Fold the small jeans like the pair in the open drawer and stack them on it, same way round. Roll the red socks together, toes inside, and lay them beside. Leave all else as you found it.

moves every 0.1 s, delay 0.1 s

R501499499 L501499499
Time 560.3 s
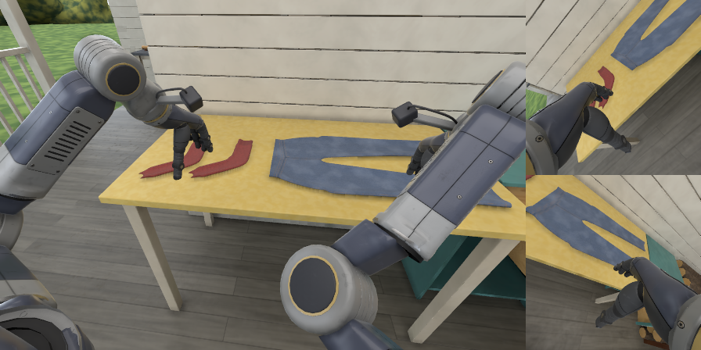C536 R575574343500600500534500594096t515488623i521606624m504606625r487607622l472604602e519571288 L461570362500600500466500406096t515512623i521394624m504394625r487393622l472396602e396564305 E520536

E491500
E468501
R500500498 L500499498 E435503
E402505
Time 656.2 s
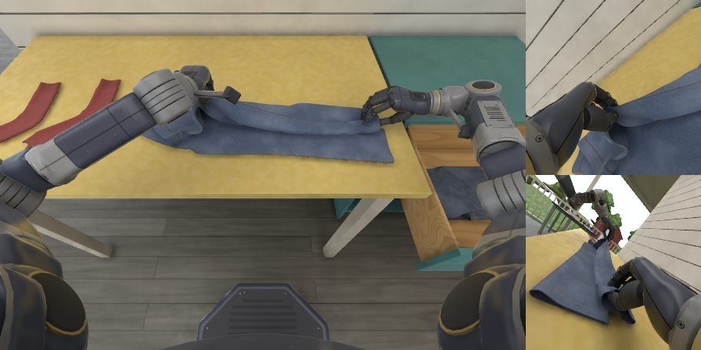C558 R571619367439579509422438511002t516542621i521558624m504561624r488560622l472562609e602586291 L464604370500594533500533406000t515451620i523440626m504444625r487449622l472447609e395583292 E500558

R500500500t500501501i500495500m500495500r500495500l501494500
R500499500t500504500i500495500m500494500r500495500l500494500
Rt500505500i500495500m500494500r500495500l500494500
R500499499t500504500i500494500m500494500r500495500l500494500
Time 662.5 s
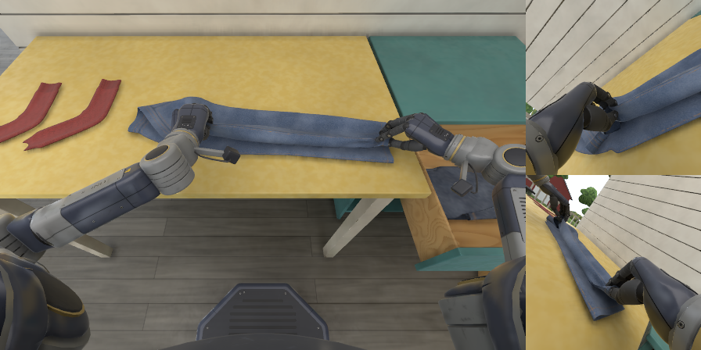C558 R575618349453577544444436552000t516546623i522554627m505550626r488547622l472549610e606608241 L463615355500586551500551414000t515451620i523440626m504444625r487449622l472447609e391598275 E500558

R499503485 L499508488
R499502488 L499506490
R500501491 L499504493
R500501493 L500502495
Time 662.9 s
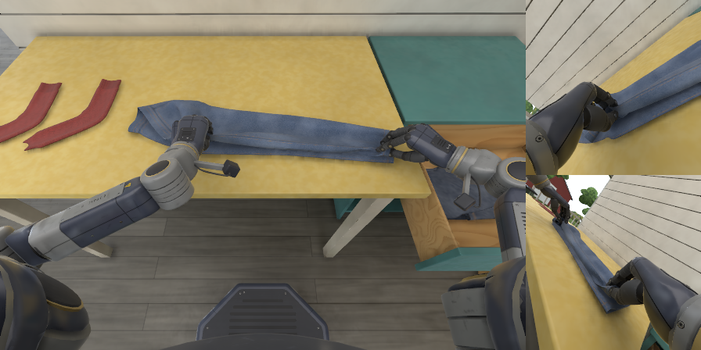C558 R575620343453577544444436552000t516546623i522554627m505550626r488547622l472549610e603610236 L463618351500586551500551414000t515451620i523440626m504444625r487449622l472447609e391600270 E500558

L500501497
L499501498
hold
hold
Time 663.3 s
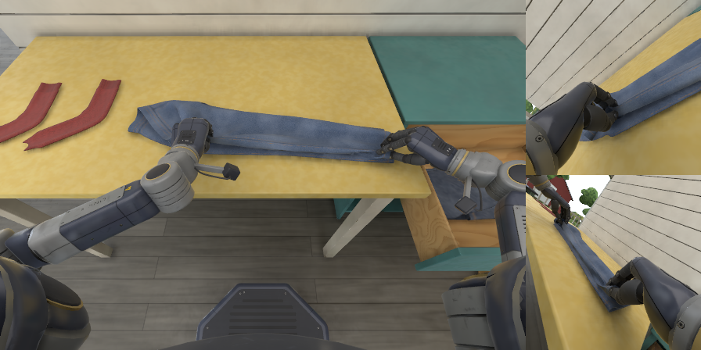C558 R575620342453577543443436552000t516546623i522554627m505550626r488547622l472549610e602611234 L463619350500586550500550414000t515451620i523440626m504444625r487449622l472447609e391601269 E500558

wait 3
R499500497 L498500496498500500500
R498501495500499500500 L497502494496500500500
R497500496 L497502494495500499500
R498500497 L498501495495500499500
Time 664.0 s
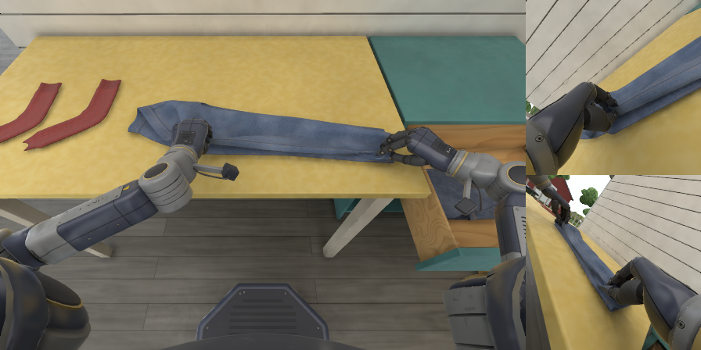C558 R574621341452577543443436551000t516546623i522554627m505550626r488547622l472549610e602611234 L462620348500588547500547412000t515451620i523440626m504444625r487448622l472447609e390600269 E500558

L498500496496500500500t504479488i497521491m500509496r500499499l500499500
L499499497496500500500t501499499i498509496m500501498r500494499l500494500
L500499498495500500500t500514504i499501499m500497500r500492499l500493500
L499499498495500500500t501516504i500501499m501496500r500493500l500493500
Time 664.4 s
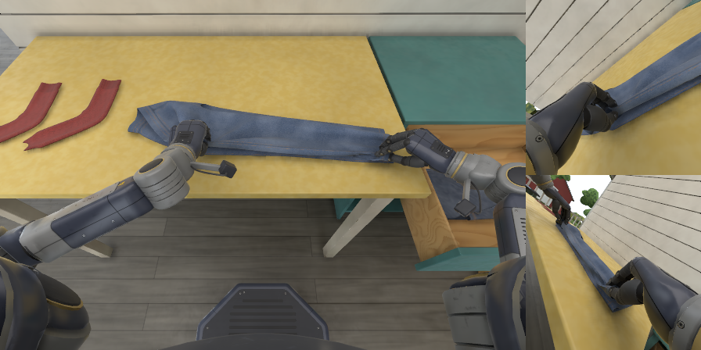C558 R574621341452577543443436551000t516546623i522554627m505550626r488547622l472549610e601611234 L462620347501591542500542409000t514451620i521440626m503444625r487446622l472445609e390599270 E500558

L499498498496500500500t500520504i500497500m501494501r500493500l500493500
L500497498496500500500t500509501m500496500r500496500
L501498498495500500500t500506500i500494500m500495500r500495500l500494500
L500498498495500500500t500501500i500497500l500497500
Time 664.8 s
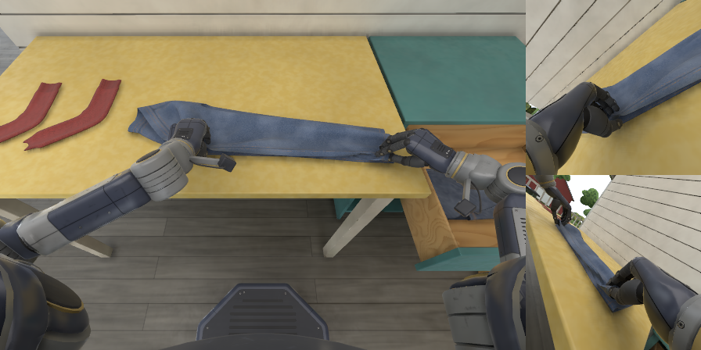C558 R574621341452577543443436551000t516546623i522554627m505550626r488547622l472549610e602611234 L462620346501594535500535406017t515470625i521438626m504438625r487437621l473436609e390598273 E500558

L499498496494500500500t500502500i500496500m500496500r500496500l500496500
L499497493492500500500t500503500i500497500m500497500r500497500l500496500
L498495491491500500500i500497500m500497500r500497500
L498494491491500501500t500503500i500497500m500497500r500497500l500497500e499489511
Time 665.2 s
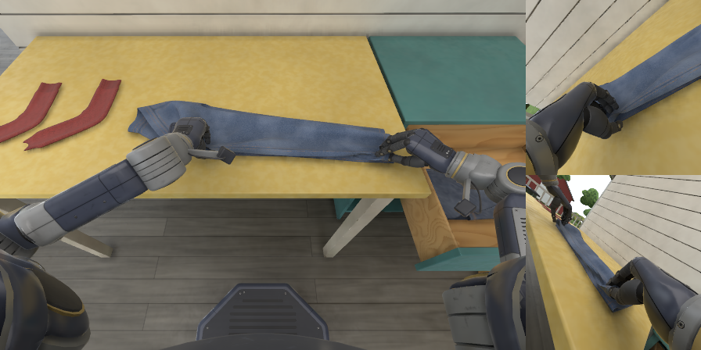C558 R574621341452577543443436551000t516546623i522554627m505550626r488547622l472549610e601611234 L461619344501597524500524403025t515473625i521433625m504433625r487432621l473430609e390595276 E500558

L497493493493500500500m500498500e498490508
L497492494495500500500t500502500i500498500
L495490495496500500500m500499500l500499500
L492487496497500500500t500502500i500499500m500499500r500499500l500499500
